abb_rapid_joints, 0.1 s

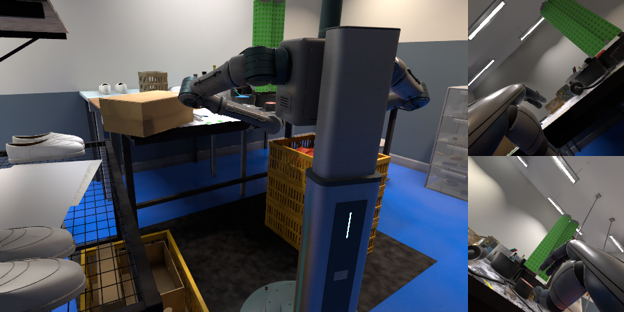R joints 34 67 109 134 -74 68 -92, 518 -112 879, 87 17 -47, 46 10 88, 28, tips 14 26 122, 24 69 123, 6 69 123, -9 31 79, -19 32 70. L joints 68 43 65 129 -150 -150 171, 480 128 809, 76 27 -59, -56 -19 -81, 87, tips 15 2 124, 24 -100 120, 6 -100 124, -9 -31 77, -18 -32 70. Torso joints 705. Camera -800 504 1083, 92 -23 -32, -24 -97 1
T_ROB_R: MoveAbsJ [33.7,67.3,109.1,134.2,-74.1,67.7,-91.6], vmax, fine, tool0;
T_ROB_R: g_MoveTo 28.1;
T_ROB_R: Set_thumb [14.5,26.2,121.9];
T_ROB_R: Set_index [23.7,69.3,122.6];
T_ROB_R: Set_middle [6.4,69.2,123.0];
T_ROB_R: Set_ring [-9.1,31.2,78.5];
T_ROB_R: Set_little [-18.5,32.1,70.2];
T_ROB_L: MoveAbsJ [68.2,43.1,65.3,128.7,-149.6,-150.2,171.1], vmax, fine, tool0;
T_ROB_L: g_MoveTo 86.9;
T_ROB_L: Set_thumb [15.2,2.2,123.7];
T_ROB_L: Set_index [23.8,-99.8,120.3];
T_ROB_L: Set_middle [6.0,-99.7,123.5];
T_ROB_L: Set_ring [-8.8,-30.9,77.4];
T_ROB_L: Set_little [-18.4,-32.0,69.6];
Set_torso [704.8];

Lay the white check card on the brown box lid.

T_ROB_R: MoveAbsJ [33.7,67.4,109.2,134.3,-74.0,67.7,-91.6], vmax, fine, tool0;
T_ROB_R: g_MoveTo 28.2;
T_ROB_R: Set_thumb [14.6,25.9,121.9];
T_ROB_R: Set_index [23.7,69.4,122.6];
T_ROB_R: Set_middle [6.4,68.8,123.0];
T_ROB_R: Set_ring [-9.1,31.1,78.1];
T_ROB_R: Set_little [-17.8,32.6,70.3];
T_ROB_L: MoveAbsJ [67.9,43.3,65.6,128.8,-149.9,-150.0,170.7], vmax, fine, tool0;
T_ROB_L: g_MoveTo 86.3;
T_ROB_L: Set_thumb [15.2,3.6,122.4];
T_ROB_L: Set_index [23.8,-97.5,121.1];
T_ROB_L: Set_middle [6.0,-99.0,122.3];
T_ROB_L: Set_ring [-8.8,-31.0,78.1];
T_ROB_L: Set_little [-17.5,-32.8,70.5];
